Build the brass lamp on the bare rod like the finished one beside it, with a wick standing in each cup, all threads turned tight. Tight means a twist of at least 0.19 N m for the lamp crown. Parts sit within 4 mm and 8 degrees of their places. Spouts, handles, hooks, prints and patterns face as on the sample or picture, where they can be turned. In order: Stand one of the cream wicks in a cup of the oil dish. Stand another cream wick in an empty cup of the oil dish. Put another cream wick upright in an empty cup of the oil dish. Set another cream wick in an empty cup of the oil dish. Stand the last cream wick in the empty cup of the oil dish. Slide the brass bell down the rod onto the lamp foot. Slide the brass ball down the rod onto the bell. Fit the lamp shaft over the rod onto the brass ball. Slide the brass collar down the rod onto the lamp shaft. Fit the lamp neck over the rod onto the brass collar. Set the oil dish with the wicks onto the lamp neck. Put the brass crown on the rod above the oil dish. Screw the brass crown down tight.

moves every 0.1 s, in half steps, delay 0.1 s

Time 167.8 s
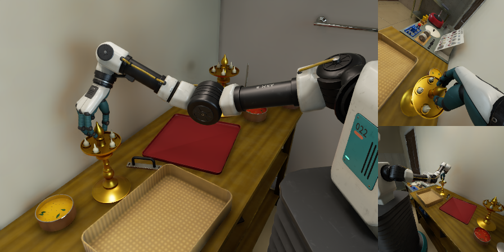C533 R430619429500600501432500426023t515528624i524566625m506566625r490541563l479539557e516596424

R502496498500604500500t502521493r500500497l501501498
R500496498500616502500l501501498
R500494498500624502500r500500497l500500498
R500496498500630502500i498491498l500500498
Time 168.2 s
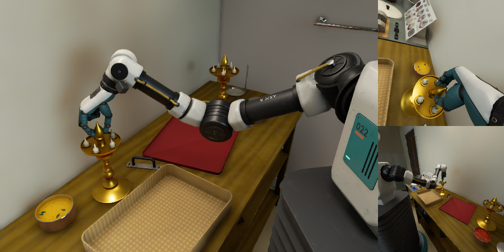C533 R431619429500600500402500479022t515529624i524566625m506565624r490541561l479540555e521607422

R500496500500628500500t503520493r500501497l500500498
R500496500502630500500
R500496500502630498500r500501498l500501498
R502496500502630498500
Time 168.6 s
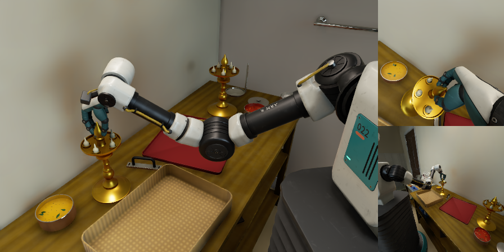C533 R430619429500600499425500566022t515528624i524565625m505565624r490541557l478541552e518611403

R502494502502626498500
R504494503504606501500t503521493r499501499l500501499
R504494501504582501500
R506494501502546500500
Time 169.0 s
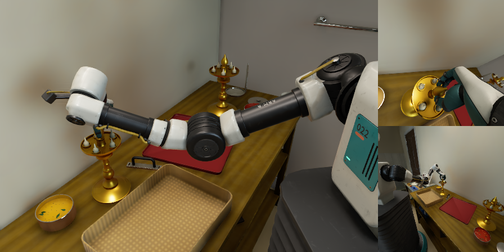C533 R430619429499600500485500599022t514528624i524565625m505565624r490542556l478542551e510598394

R506494503500520498500
hold
hold
hold
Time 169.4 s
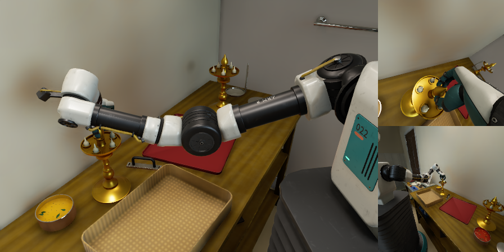C533 R430619429500600500493500600022t515528624i524565625m505565624r489542556l478542551e509595393

R504494501500496500500t502511497i499496499m500497499
R504494501500490500500t499500500i500499500m500499500
R504494501500472500500t500498500i500502500m500502500
R504496499502450498500t500497500i500504500m500504500
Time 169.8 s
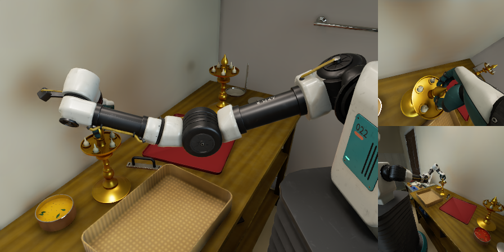C533 R430619429499600500489500599024t515526624i524565625m505565624r489542556l478542551e509596393

R504496499502418498500
R504496499500392498500m500501500
R502496498500378500500t500499500i500501500m500501500r500499502l500499501
R502496498500374500500i500501500r501497503l501498505
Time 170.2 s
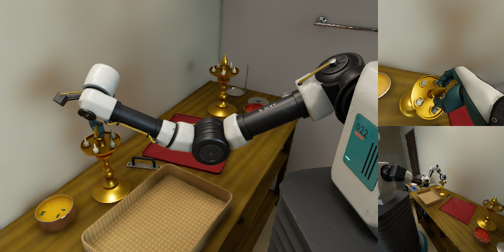C533 R431619429500600500431500572030t515524624i524569625m505569624r490542557l478542551e517610401

R503496496500372500500i500501500m501502501r500499506l500499503
R503496496500372500500i500501500r500500504l501499505
R503496496498372500500r500500503l501499504
R502496498498374500500t500504500i500496500m500495500r500500505l501499504
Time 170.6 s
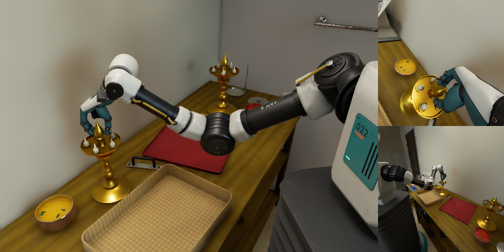C533 R431619429500600501400501498032t515523624i524570625m506570625r490540562l479540557e522611418

R502494498498378500500
R502494498498384500500t500504500i500496500m500495500
R502494498498400500500t500503500i500501500m500501500
R505494497498422500500t500501500i500499500m500499500
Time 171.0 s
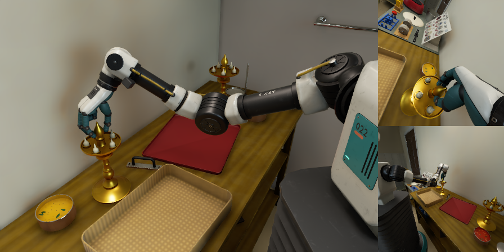C533 R430619429500600501423501436025t515526624i524567625m506566625r490540566l479539559e519602424

R505496497498470500500t501510498i499495499m500495498r500500498l500500499
R503496496500518500500t501518495i499490498m500490497r500500497l500500497
R503496496500566500500t501522493i499490497m500489496r500500497l501500497
R502496498500594502500t502520494i499492498r500500497
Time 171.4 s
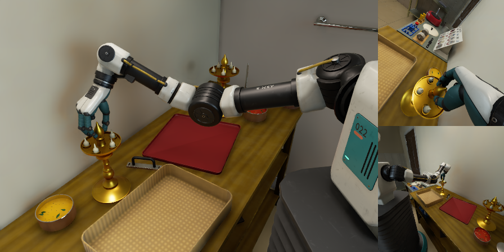C533 R430619429501600501428501431022t515528624i524565625m506565625r490540563l479539557e516597424

R502496498500612502500t502516495i499494498m499492497r500500497l501501498
R502496498500620502500t502518495i499493498m499490497r500500497l500500498
R502496498500626500500t502520494i498491498m499489496r500500497l500500498
R500496498500628500500t502522492i498490497m500488495r500501497l500500498
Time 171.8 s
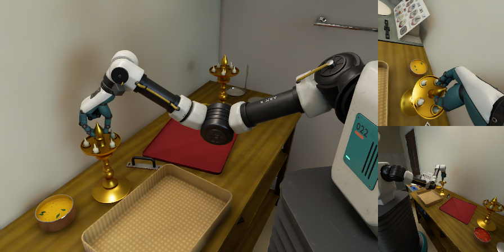C533 R430619429500600500401500489022t515528624i524565625m506565625r490540561l479540555e522609421

R502496500500630500500l500501498
R502496500502630500500t503522493m500489496r500501498l500501498
R502496500502630498500r500501498
R502496500502630498500
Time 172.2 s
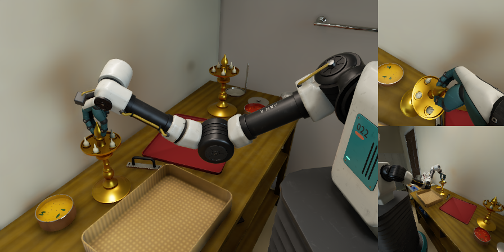C533 R430619429500600500432500574022t515528624i524564625m506564625r490541557l478541552e517610401

R504496501502616498500t503523493r500501499l500501499
R504494501502594500500
R504494501500560500500t501512497i499496499m500495498
R504496499500526500500t500501500i500501500m500499500l500499501
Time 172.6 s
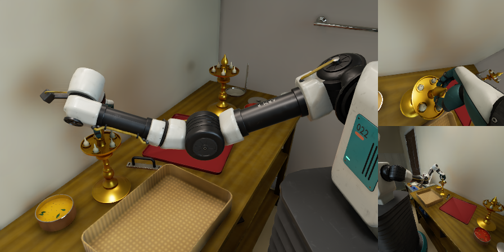C533 R430619429499600500485500599022t515527624i524564625m506564625r490542556l478542551e511600394

R504496499500492498500t500498500i500502500m500502500r500499500
R504496499500464498500t501496500i500504500m500504500
R504496499500434498500i500504500m500505500
R502496498500402500500i500502500
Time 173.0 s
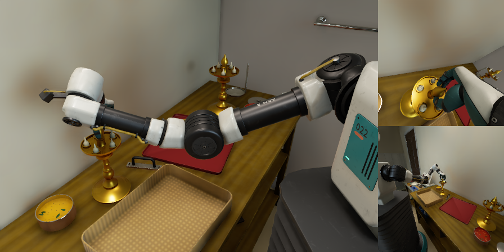C533 R431619429500600500471500596030t515523624i524568625m506568626r490541557l478541552e512602395

R503498496500382500500i500501500m500503500r500499502l501500502
R502496498500376500500i500501501r500500504
R502496498500376500500r500499503l501499505
R502494498500374500500i500501500r500500506l500499503
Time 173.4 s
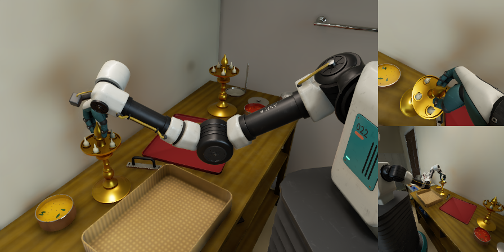C533 R431619429500600500412500548033t515522624i524570626m506571626r490541560l479540555e520612407

R503496496500372500500l500500503
R503494496498372500500r500500504l500500502
R503496496498374500500t500505500i500495500m500494500r500500502l501499503
R502494498498382500500i500495500
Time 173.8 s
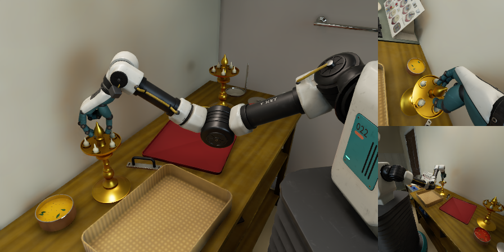C533 R431619429501600501403501477033t515522624i524570625m506571626r491540565l478540558e522610419

R502494498498390500500t500505500i500495500m500494500l500500501
R502494498498408500500t500504500i499500500m500499500
R505494497498442500500t500506498i499497499m500497498
R505494497498494500500t500514496i499492498m500493497r499500498l500500498
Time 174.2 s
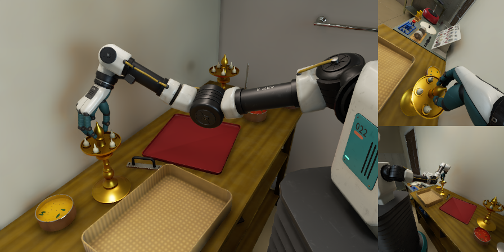C533 R430619429500600501437501422025t516527625i524567626m506566626r491540566l479539559e515595423

R503494496500542500500t501522493i499488497m500489496r500500497l501500497
R505494497500582502500i499489497r500500497
R502494498500604502500t502519494i499491497r500500497l501501497
R502494498500616502500t502517495i499492498m499491497r500500497
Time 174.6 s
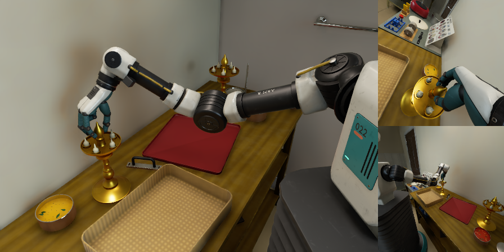C533 R430619429500600500417500444022t514528624i524565625m507565625r490540563l479539557e518600424

R502494498500622500500t503519494i498491497m499490496r500500497l500500498
R502494498500626500500t503521493i498490497m499489495r500500497l500500498
R502494498500630500500t503522493i498489497l500500498
R502494500502630500500r500501498l500501498
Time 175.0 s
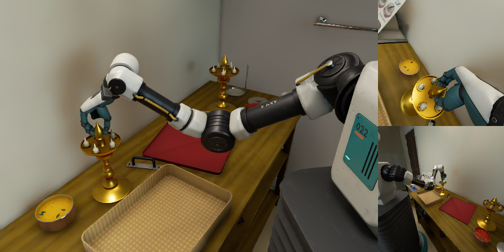C533 R430619429500600499405500530021t515528624i524565625m506564625r490540559l479540553e521612412

R502494500502630500500t503522493
R502494500502628498500
R502494500502624498500m500490496r499501499l500501499
R504494501502604498500
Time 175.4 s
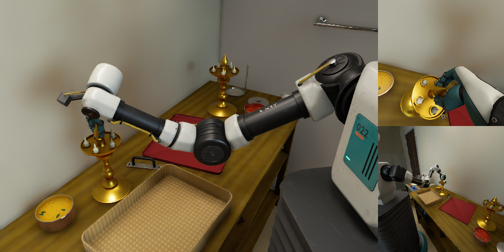C533 R430619429500600499449500586021t515528624i524564625m506564625r491541557l479541552e516608399

R504494501502582500500
R504494501502546500500t504523493r500501499
hold
hold
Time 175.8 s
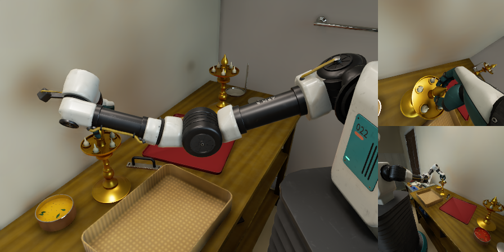C533 R430619429499600501493499600021t514528624i524564625m507564625r490542556l478542551e509596393

hold
R504494501500496498500t502512497i499495498m499495498
R504494499498490498500t499500500i500499500m500500501
R504494499498470498500t500498500i500502500m500502500
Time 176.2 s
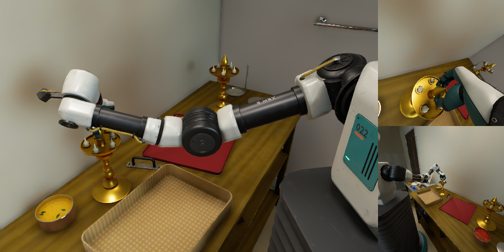C533 R430619429499600501492499600022t515527624i524564625m506564625r490542556l478542551e509596393

R504496499500448500500t500496500i500504500m501504500
R502496498500418500500t500496499i500506499m500506499r500499502l500499501
R502498498500394500500i500505500r500497503l500499503
R502496498500378500500t500499500r500499506l500499503
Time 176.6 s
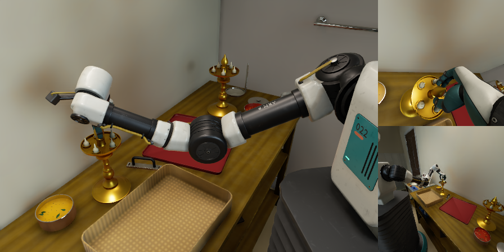C533 R430619429500600500455500590032t515523624i524570625m507570625r490542557l478541552e513604396

R504498499500374500500i499500500r500499504l501498504
R502496498500374500500r500500503l501499505
R503496496500374500500r500500502
R503496496500372500500t500501500r500500502l500500502
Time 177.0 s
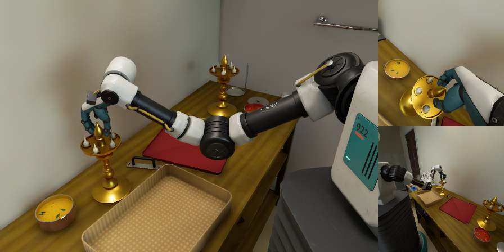C533 R431619429500600501402500519034t515522624i524571625m506571625r490540563l479539558e521612414

R503496496498374500500t500505500i500496500m500496500r500500503l500500502
R502494498498378500500
R502494498498382500500t500505500i500496500m500496500
R502494498498400500500t500504500i500501500m500496500
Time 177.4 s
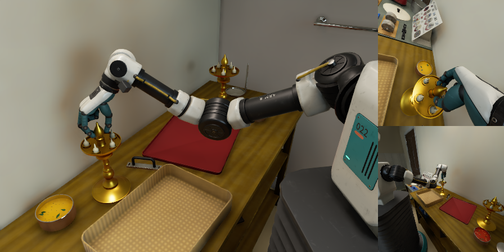C533 R430619429500600502418501443026t515527624i524568625m506567625r490540566l478539560e519602424

R503494496498420500500t500501500m500496500
R503494496498468500500t501509498i499496499m500497499l500500499
R503496496500518500500t501522493i499489497m500492496r500500497l501500497
R505496497500566500500t501523492m500492496
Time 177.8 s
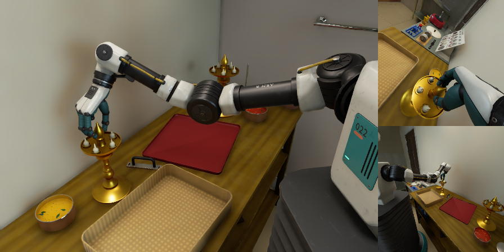C533 R430619429500600500439500421024t516527625i523566625m506565625r490540566l478539559e514592423

R505496497500594502500r500500497l501500497
R503496496500610502500t503524491i498490497m499490496r500500497l501500498
R501496496500620502500t504526490i498488497m499487495l500500498
R500496498500624500500t505529488i498486496m499486494r500500497l500500498
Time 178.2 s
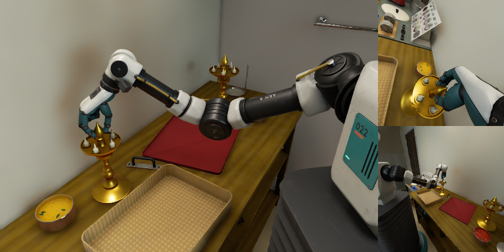C533 R431619429500600500402500478021t514529624i524566625m506566625r490540561l479539555e522609421

R500496498500630500500t505531488i498485496m499486494l500500498
R500496500500630500500t505531487r500501497l500501498
R500496500502630500500l500501498
R502496500502630498500
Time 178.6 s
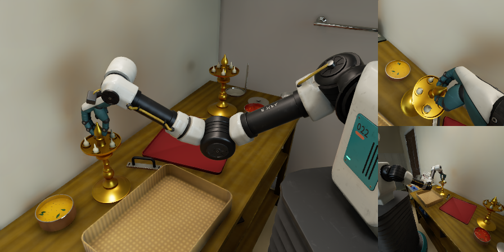C533 R431619429499600499413500549021t514529624i524565625m505564624r490540558l479540553e521613409

R502496500502630498500r500501499l500501498
R502494502502616498500
R504494503502596498500
R504494503502564498500r499501499l500501500
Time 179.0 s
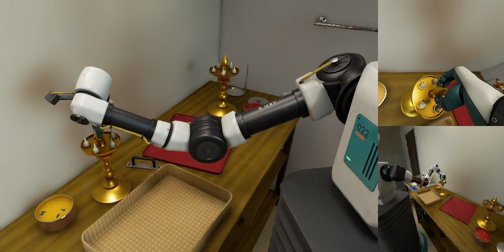C533 R430619429499600500479500598021t514529624i524565625m505564624r490541557l478541551e511600394

hold
hold
R506494503500502498500
hold
